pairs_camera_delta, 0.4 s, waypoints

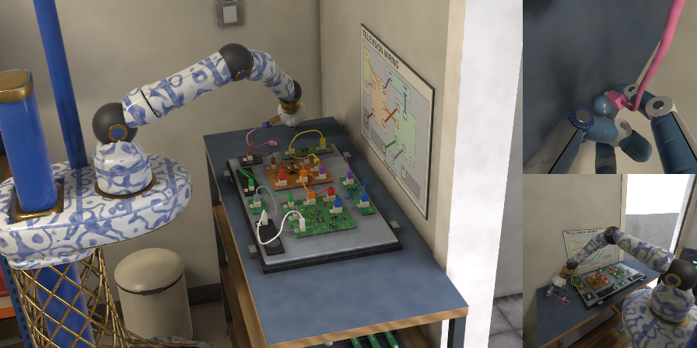R 103 -159 2372, 8 33 94, 0 -94 33, 15, tips 0 27 99, 12 5 150, -4 -6 142. Base. Camera 1053, -6 -87 -49

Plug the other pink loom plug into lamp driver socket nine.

position x=+2 y=+10 z=+12 rotation rx=+0.3 ry=+0.1 rz=-0.4 grip=-15 thumb thumb_x=+0 thumb_y=+0 thumb_z=+0 index index_x=-12 index_y=-7 index_z=-7 middle middle_x=+4 middle_y=+5 middle_z=+0 | base forward=+0 left=+0 turn_left=+0.0
